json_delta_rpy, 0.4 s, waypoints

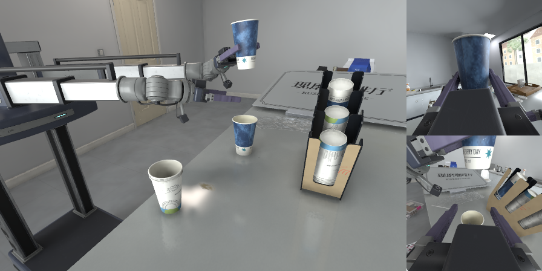R 864 266 226, 58 78 -23, 81 -59 0, 80. L 900 316 371, 80 -47 38, -51 -86 0, 65. Camera 1139 -373 406, -47 78 -42, 87 50 -5

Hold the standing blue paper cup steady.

{"right": {"position": {"x": 0.1, "y": -0.7, "z": -5.5}}, "left": {"position": {"x": -0.4, "y": -1.8, "z": -7.7}, "rotation": {"roll": 0.1, "pitch": 0.1, "yaw": 0.0}, "grip": 0.80}}
